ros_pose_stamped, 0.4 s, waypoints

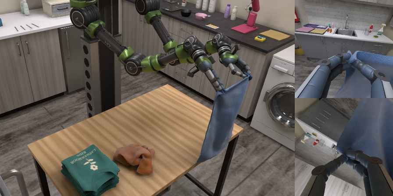R 871 -63 1261, 80 0 -60, -37 79 -49, 0, tips 0 -2 144, 12 13 145, -12 10 148. L 873 152 1256, 95 1 -32, 1 -100 1, 0, tips 0 24 143, 12 7 143, -12 10 140. Base. Camera 1392 -951 1851, -61 57 -56, 66 75 5
right_pose: {position: {x: 0.8711, y: -0.0629, z: 1.2610}, orientation: {x: -0.293, y: 0.845, z: -0.146, w: 0.422}}
right_gripper: {position: 0.0000}
right_thumb: {thumb_x: 0.0000, thumb_y: -0.0019, thumb_z: 0.1442}
right_index: {index_x: 0.0115, index_y: 0.0135, index_z: 0.1450}
right_middle: {middle_x: -0.0115, middle_y: 0.0100, middle_z: 0.1476}
left_pose: {position: {x: 0.8726, y: 0.1516, z: 1.2556}, orientation: {x: 0.811, y: 0.008, z: 0.585, w: 0.002}}
left_gripper: {position: 0.0000}
left_thumb: {thumb_x: 0.0000, thumb_y: 0.0236, thumb_z: 0.1432}
left_index: {index_x: 0.0115, index_y: 0.0074, index_z: 0.1430}
left_middle: {middle_x: -0.0115, middle_y: 0.0104, middle_z: 0.1404}
base: {forward: 0.0000, left: 0.0000, turn_left: 0.000}

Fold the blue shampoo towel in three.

right_pose: {position: {x: 0.9099, y: -0.0632, z: 1.2239}, orientation: {x: -0.285, y: 0.830, z: -0.154, w: 0.455}}
right_thumb: {thumb_x: 0.0000, thumb_y: 0.0118, thumb_z: 0.1367}
right_index: {index_x: 0.0115, index_y: 0.0067, index_z: 0.1424}
right_middle: {middle_x: -0.0115, middle_y: -0.0064, middle_z: 0.1405}
left_pose: {position: {x: 0.9127, y: 0.1515, z: 1.2178}, orientation: {x: 0.802, y: 0.003, z: 0.598, w: -0.003}}
left_thumb: {thumb_x: 0.0000, thumb_y: -0.0022, thumb_z: 0.1322}
left_index: {index_x: 0.0115, index_y: 0.0227, index_z: 0.1325}
left_middle: {middle_x: -0.0115, middle_y: 0.0226, middle_z: 0.1326}
base: {forward: -0.0001, left: -0.0001, turn_left: 0.000}
